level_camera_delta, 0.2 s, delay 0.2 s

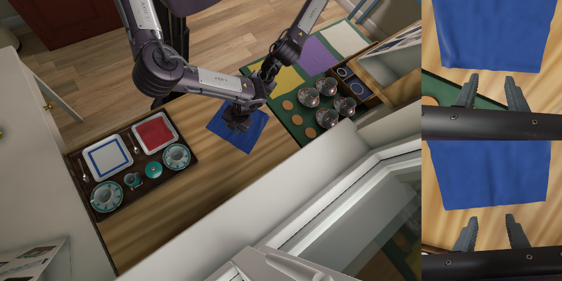R 181 771 348, 1 100 0, 84 0 -54, 41. L 295 772 521, 1 100 0, -83 1 55, 39. Base. Camera 886, 11 93 35, 99 -12 0

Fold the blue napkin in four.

R506528500 L503528500500499500500 B500500500
